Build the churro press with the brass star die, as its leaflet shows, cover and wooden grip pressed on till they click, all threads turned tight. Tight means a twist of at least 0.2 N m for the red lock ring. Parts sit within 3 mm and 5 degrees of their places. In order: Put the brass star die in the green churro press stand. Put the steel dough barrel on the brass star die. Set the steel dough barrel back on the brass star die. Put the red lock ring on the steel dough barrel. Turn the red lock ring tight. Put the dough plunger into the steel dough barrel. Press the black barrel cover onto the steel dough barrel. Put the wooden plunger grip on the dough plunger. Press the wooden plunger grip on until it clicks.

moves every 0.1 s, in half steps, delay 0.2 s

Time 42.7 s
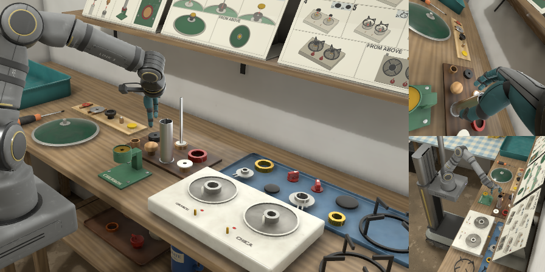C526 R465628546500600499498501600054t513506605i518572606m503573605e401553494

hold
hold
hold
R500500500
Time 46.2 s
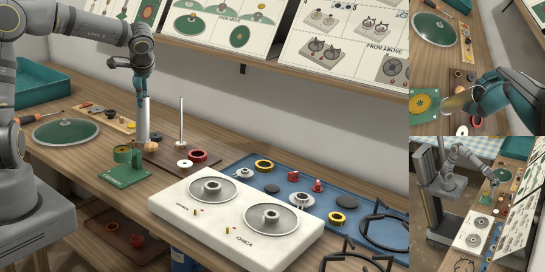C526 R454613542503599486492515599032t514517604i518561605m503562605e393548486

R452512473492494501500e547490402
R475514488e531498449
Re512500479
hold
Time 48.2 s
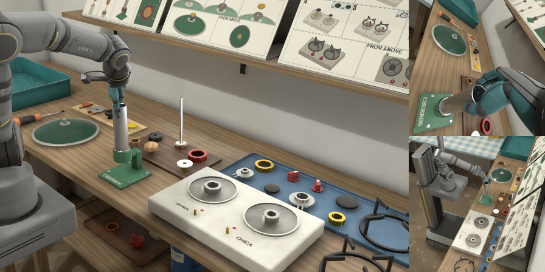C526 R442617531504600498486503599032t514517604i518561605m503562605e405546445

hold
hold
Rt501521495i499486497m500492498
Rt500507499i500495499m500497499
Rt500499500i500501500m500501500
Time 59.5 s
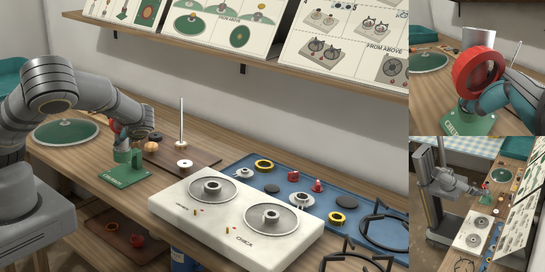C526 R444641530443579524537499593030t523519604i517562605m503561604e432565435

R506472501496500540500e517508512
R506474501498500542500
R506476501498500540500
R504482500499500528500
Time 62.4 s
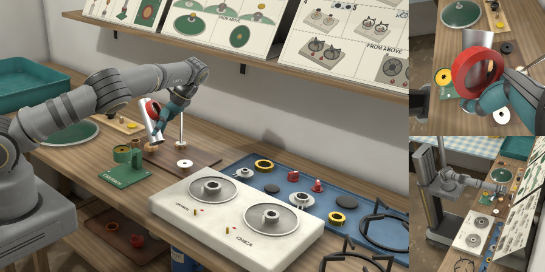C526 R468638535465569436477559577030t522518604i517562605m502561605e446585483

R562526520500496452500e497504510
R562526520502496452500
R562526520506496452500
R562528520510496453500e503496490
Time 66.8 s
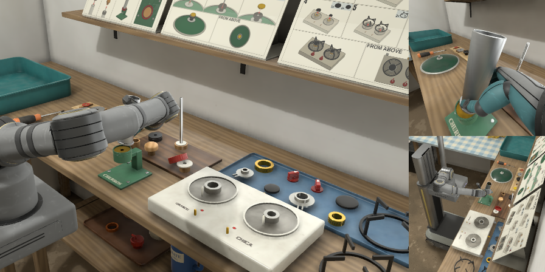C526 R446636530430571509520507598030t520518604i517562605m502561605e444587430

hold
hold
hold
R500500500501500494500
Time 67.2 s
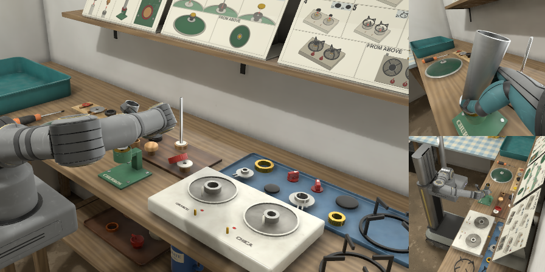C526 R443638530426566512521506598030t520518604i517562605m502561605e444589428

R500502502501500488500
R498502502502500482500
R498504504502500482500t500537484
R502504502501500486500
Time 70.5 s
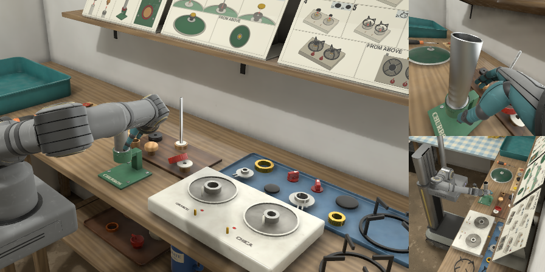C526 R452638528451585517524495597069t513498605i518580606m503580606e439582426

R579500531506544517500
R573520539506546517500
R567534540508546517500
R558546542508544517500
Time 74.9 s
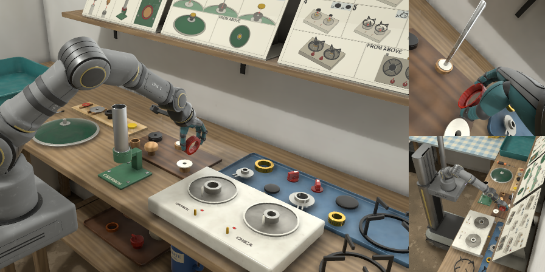C526 R492651550497600504565499576053t513507605i517573606m503573605e438566471

R511504513481478466500e492502523
R509506511483476466500e496504518
R509506511483476466500e499504514
R507508511483476464500e501506512
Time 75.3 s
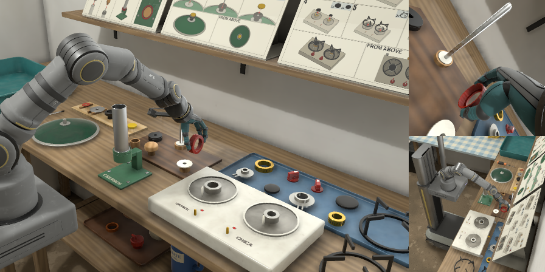C526 R495651552517598492555498584053t513507604i517573606m503573605e436565477

R507508511483474464500e503508512
R507508511483474464500e505510509
R509508509483474466500e510512505
R509508509485474466500e516516497
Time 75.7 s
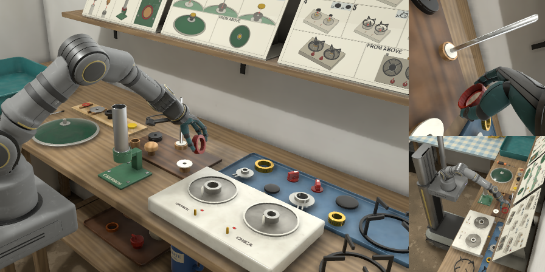C526 R497652554538591486541497591053t513507604i517573606m503573605e436566479

R507510509487472467500e523522488
R507510507489470467500e528526479
R503512506493468467500e535534469
R504512504495466469500e538538459
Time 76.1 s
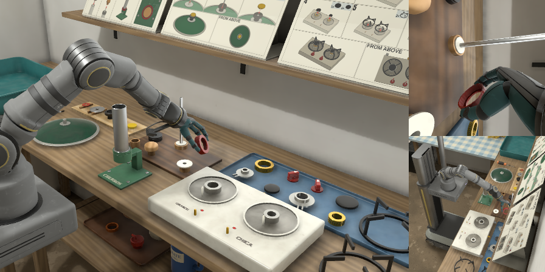C526 R499653555558580485526499597053t513507604i517573606m503573605e438569479

R502514504499466472500e541544452
R502512502498468476500e539546451
R502510502500474480500e532542457
R502506500499480486500e523534468
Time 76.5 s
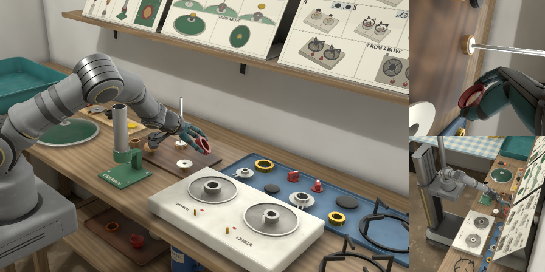C526 R500656556573568496506499600053t513507604i517573606m503573605e444575473

hold
R500500500500494496500
hold
R500500500
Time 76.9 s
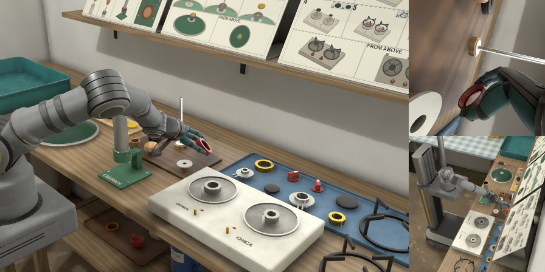C526 R500656557578562504495500600053t513507604i517573606m503573605e449581467

hold
hold
R500508500
R500516500e508520497
R500518500e511526493
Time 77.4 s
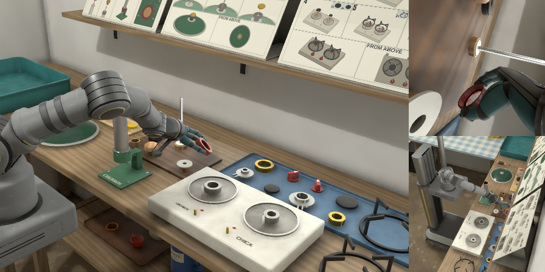C526 R500656557579562504495500600053t513507604i517573606m503573605e449581466

R502516498t500524497i501485499m500491499e511524491
Rt500508500i500495500m500497500e507516495
Rt500499500i500501500m500501500
Ri499502500m500501500
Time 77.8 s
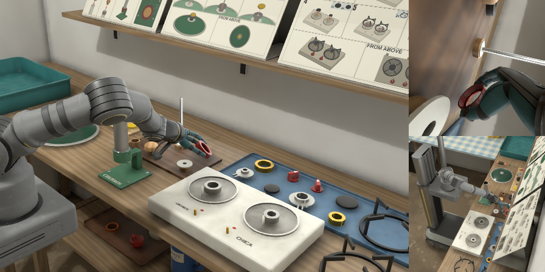C526 R500659557579562504495500600053t513507604i517573606m503573605e450585465

R500500500t501499500i500502500m500502500
Rt500499500i500502500m500502500
Rt500494500i500505500m500506500
Rt500490500i500509500m500509500
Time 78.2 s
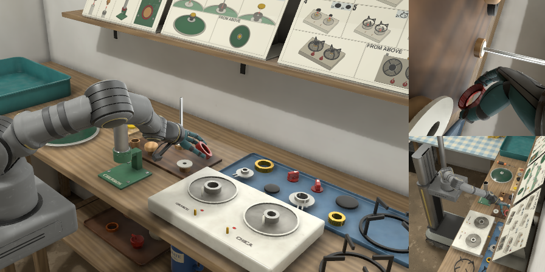C526 R500660557579562504495500600058t513504604i517575606m503575605e451586465

Rt500493500i500507500m500506500
Ri500502500m500501500
Ri500498500
hold
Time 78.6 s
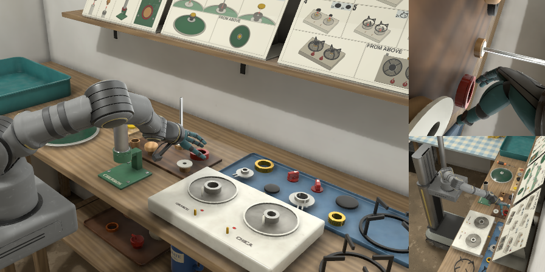C526 R500660557579562504495500600075t513496605i517584606m503583605e451586465

Rt500501500
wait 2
R500490502500506504500
R498482502499512510500e495488510
R498476504500520518500e493482511
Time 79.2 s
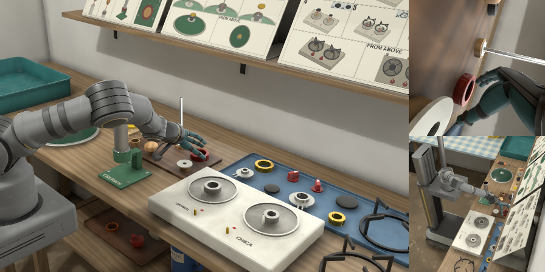C526 R500660557579562504495500600072t513497605i517582606m503582605e451586465

R498476504502526524500e491480515
R498480504503530528500
R498484502503532530500
R500488500505534533500
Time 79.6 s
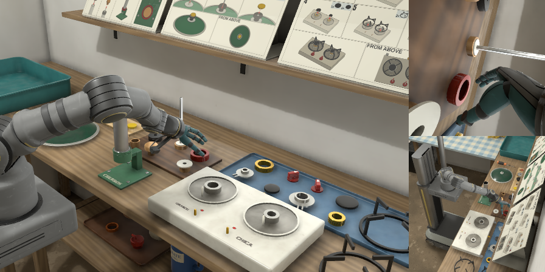C526 R500657557573568497505499600072t513497605i517582606m503582606e450583467

R500488500505534533500
R500490500507532535500
R502490500511528535500
R502494500515526536500
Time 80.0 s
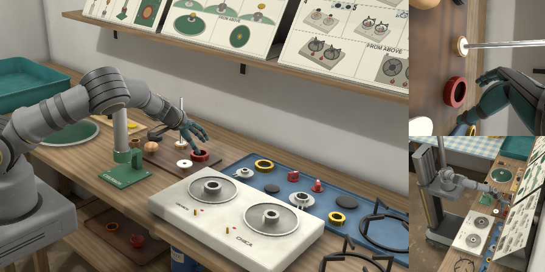C526 R499655557557581486525499597072t513497605i517582606m503582606e448580470

R504494500517524536500
R504496498519522538500
R504496498519520538500
R504498498521520538500e509518485
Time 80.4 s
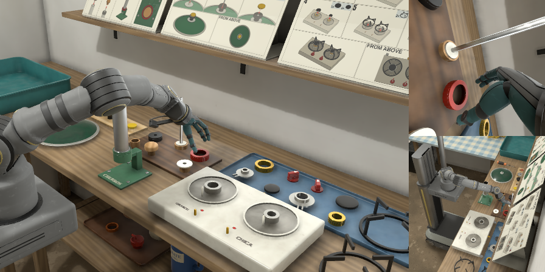C526 R499654557536592485540499592072t513497605i517582606m503582606e449581470

R504498498521520538500
R504496498521520538500
R504498496521518538500
R504500496523514538500
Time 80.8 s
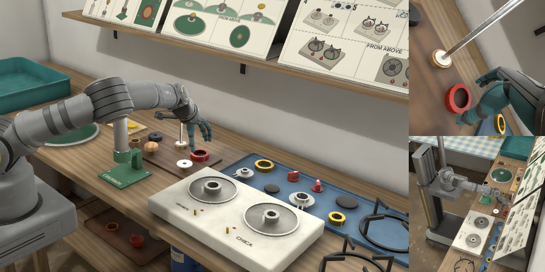C526 R498654557513599494552499586072t513497605i517582606m503582606e450585467

R504502496525510538500e512534479
R506502497527504539500e510532483
R506502497527502537500e509532487
R507504495527500537500e509538487
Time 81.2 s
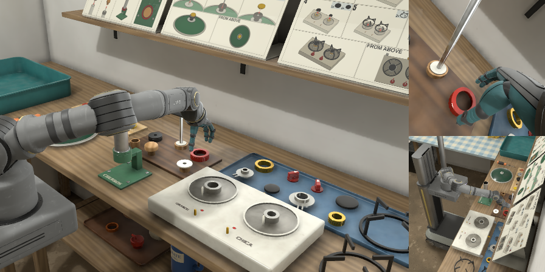C526 R498654557490599507559500580072t513497605i517582606m503582606e453591464

R506506497527500537500e509544491
R506506497527500537500e507546493
R504504498527500535500t500501500i500499500m500499500e506544497
R504504498521500528500t500505501i500498501
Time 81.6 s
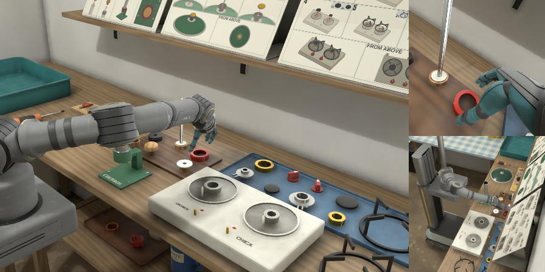C526 R499654557469592522560501580072t513497605i517582606m503582606e454597462

R502504498516500522500t500501500i501500500e502520504
Rt500506501i500497500m500498500
R500500500t500512501i500492501m500496500
Rt500498499i500501499m500500499
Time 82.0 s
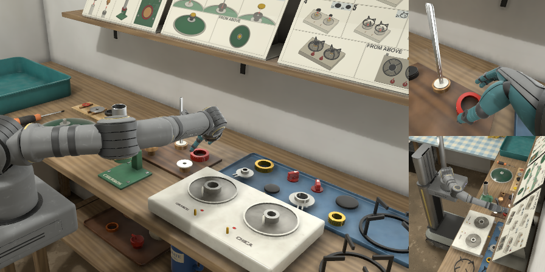C526 R499655557454582534560500580069t513499605i517581606m503581605e455603461

Rt500494499m500502500
hold
R500502500
R500512500
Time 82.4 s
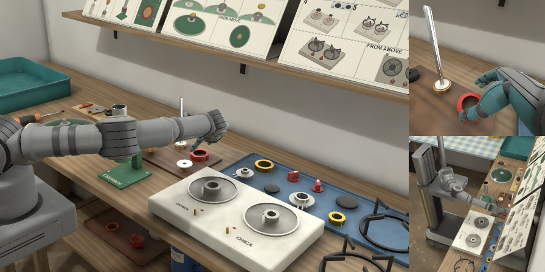C526 R499655557452580536560500580065t513501605i518579606m503580605e455603462

R500522500
R500530500
R500532500t500502500i500496500m500498500
R500528498t500504500i500494500m500495500
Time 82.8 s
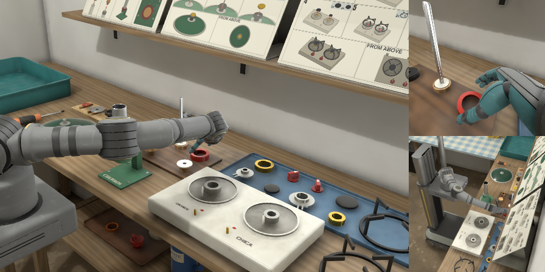C526 R499657557452580536560500580070t513498605i518581605m503581605e455604462

R500522500502500500500i500494500
R500512500t500504500i500494500m500495500
Rt500504500i500494501m500495500
Ri500494501m500495500
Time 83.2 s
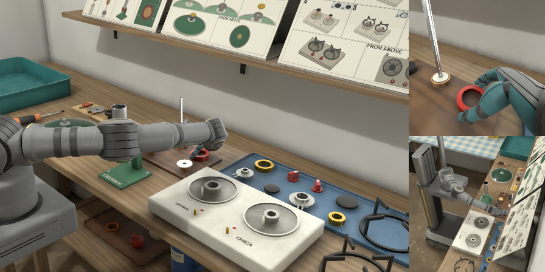C526 R499662557452580536560500580062t513501605i518575605m503577605e455605463

R500500500t500499500i500499500m500495500
Ri500502500m500495500
Ri500501500m500500499
Rt500517499i500491499m500496499
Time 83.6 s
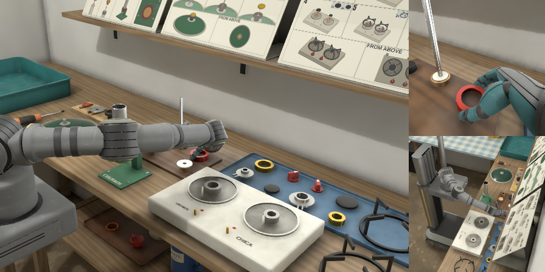C526 R499662557452580536560500580057t513502605i518572606m503572606e455606463

R500496500t502534495i499479497m500491498
R500482500t503544489i499473494m500485497e498476504
R498460498498498502500t503541490e495460506
R488430495496496502500t503542488i499471493m501482496
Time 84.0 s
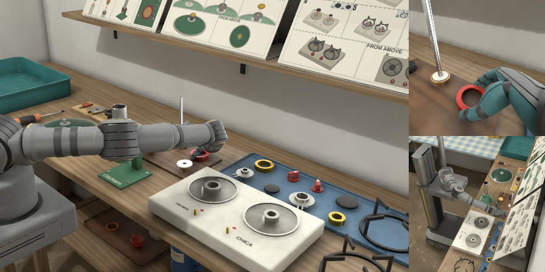C526 R499662557452580536560500580053t513505605i518571605m503571605e455606464

R479406490494492503500
R465392483494490503500
R454390478491486505500
R442394473491486505500
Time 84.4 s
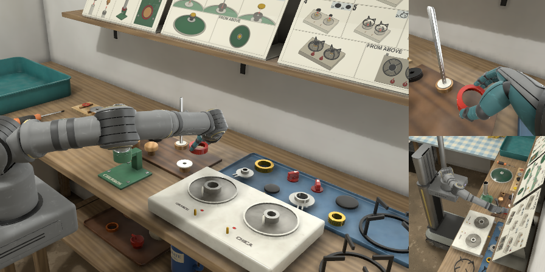C526 R497652556450580534558502581052t513506605i517570605m502571605e454597463

R433398470489484505500
R425404465489484505500
R421406463489482505500
R415412460489482507500
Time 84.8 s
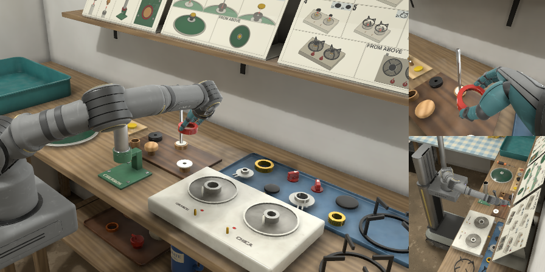C526 R488634552446580526552507585052t513506605i517570605m502571605e450584458

R414418458489482507500
R408424457489482507500
R406428455489482505500
R402432455489484507500
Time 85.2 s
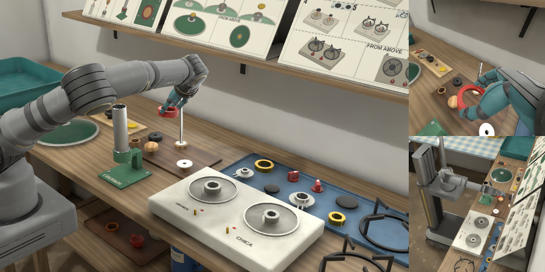C526 R473619545442580515543514589052t513506605i517570605m502571605e444572452

R402440453491486505500t502542488
R404454453491488505500
R412470458493488505500
R435494468
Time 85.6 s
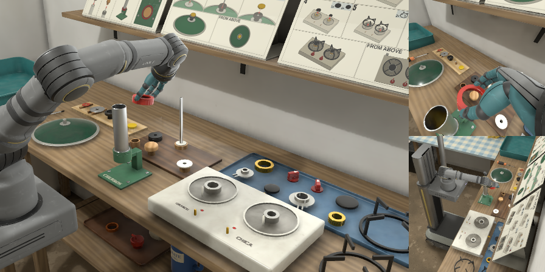C526 R457607537439579505534520592052t513506605i517570605m502571605e434562445

R460510480498494504500
R483514490
hold
hold
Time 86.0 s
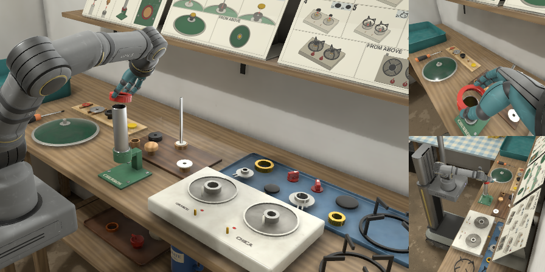C526 R444604531437578500529524593052t513506605i517570605m503571605e427558439

hold
R501508506496498496500
R501516508493496491500
R499524508493496491500
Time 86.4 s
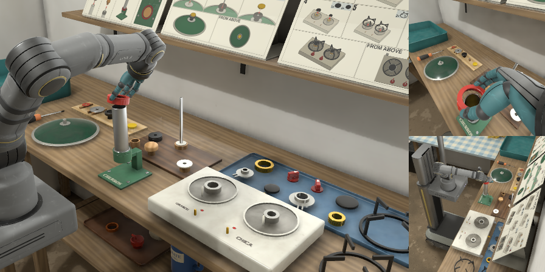C526 R443606531437577499528524593052t513506605i517570605m503571605e427558439

R500526504497498494500
R500522502
R502518500
Rt501542488
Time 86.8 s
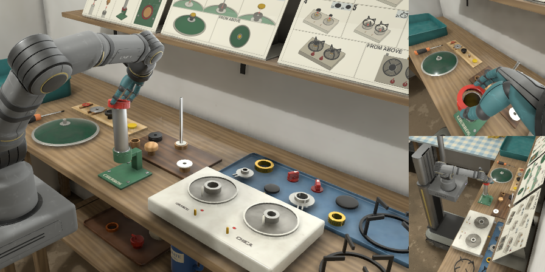C526 R443610532440580495528526593052t513506605i517570605m503571605e427558441

R500506498
R498502496
R499500494
R499498492
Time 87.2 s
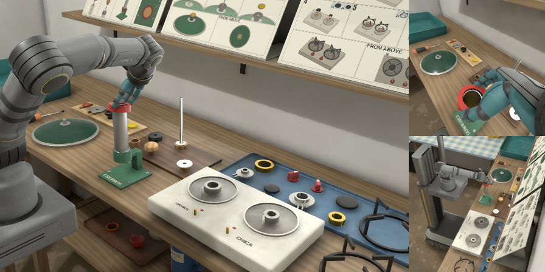C526 R443612531440580495528526593052t510506604i517570605m503571605e427558441

R499500492502500500500
R499502494512500497500
R499504494525500494500t505542488
R501504494535500491500
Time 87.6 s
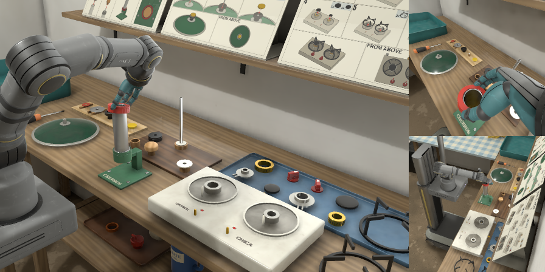C526 R443612530441580496528525593052t510506604i517570605m503571605e427558440

R500506496537500489500
R500506498527500492500
R500508502
Rt506542488
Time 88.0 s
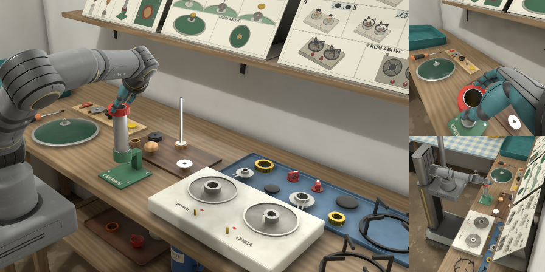C526 R443613530445583512529505596052t510506604i517570605m503571605e426562432

hold
R502500500
hold
hold
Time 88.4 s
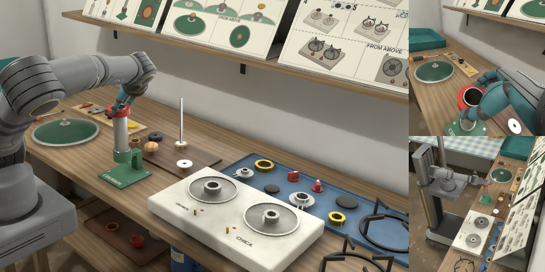C526 R442614530446583515529502596052t512506605i517570605m503571605e427564429

R502514502498502498500
R502534504496504496500
R500562504494506497500
R500586502496508498500
R500602502498510500500
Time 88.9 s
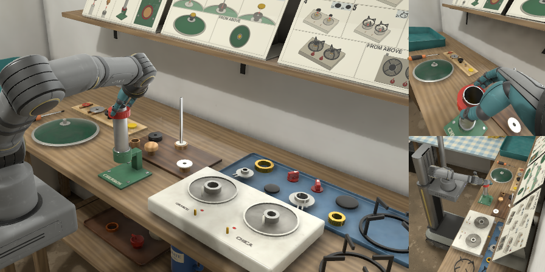C526 R443616530447583514530502596052t512506605i517570605m503571605e427564430

R502604500500510500500
R502588500500508500500
R500566500500506498500
R500544500500504498500
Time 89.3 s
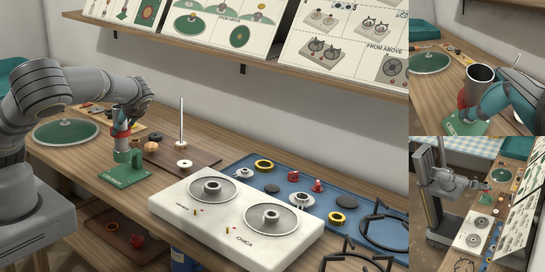C526 R443632531448584516534504594052t512506605i517570605m503571605e430566431

R500530500
R502518500
hold
hold
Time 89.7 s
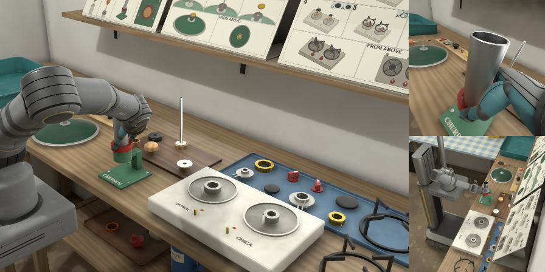C526 R443641531448584517537503593052t512506605i517570605m503571605e434569432

hold
Rt502523497i500486498m501491499
Rt500499500i500499500m500499500
Ri500501500m500501500
Rt500499500i499501500m500502500
Rt500499500i500502500m500502500
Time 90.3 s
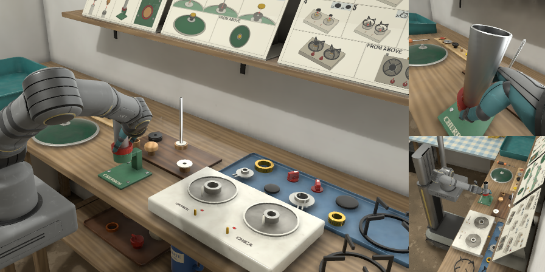C526 R443643531449584518537503593055t512504604i518571605m503572605e434569432

Rt500498500i500502500m500502500
Rt501493499i500508500m500508500
Rt501491500i500512500m500512500
Rt500494500i500508500m501508500
Rt500499500i500502500m501502500
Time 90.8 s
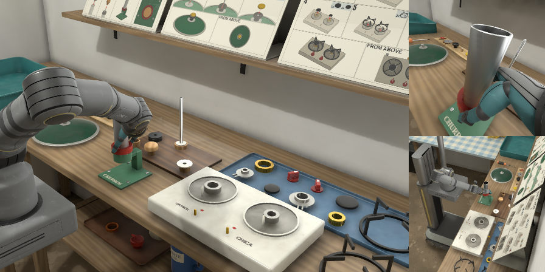C526 R443643531449584517537503593067t512498604i518578605m503578605e434569432

hold
hold
R497502494504500504500t500501500
R488510481511500513500
R497514472513500515500
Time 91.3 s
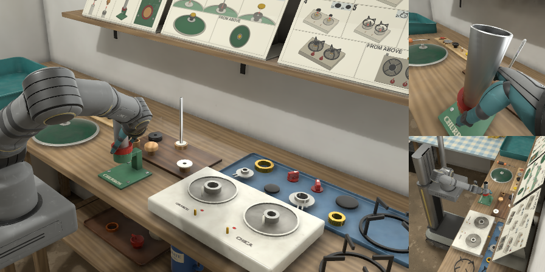C526 R443643531449584517537503593074t513495604i518583605m504583605e434569432

R521510468
R540504464504500504500
R541502452
R524500440i499494501m499497500
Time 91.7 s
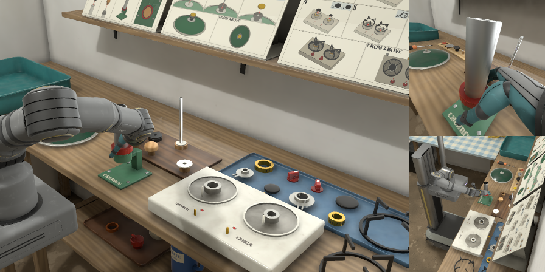C526 R443644527443579522537500593077t513496604i518586605m504585605e435575426

R500500438i499493502m500499500
R475500445i500491502
R454500460i501490502
R465500469i502488503
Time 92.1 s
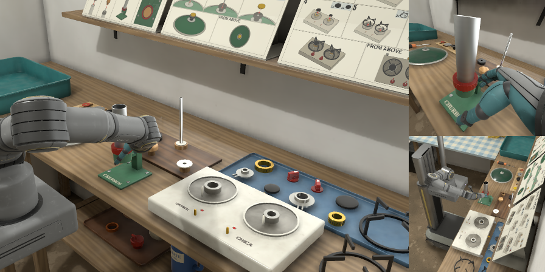C526 R447644517443579524538500593076t513496604i516589604m503582605e431577420

R498502474i504487503
R531504493i505491502
R550502521i503501500
R546500546i501505499
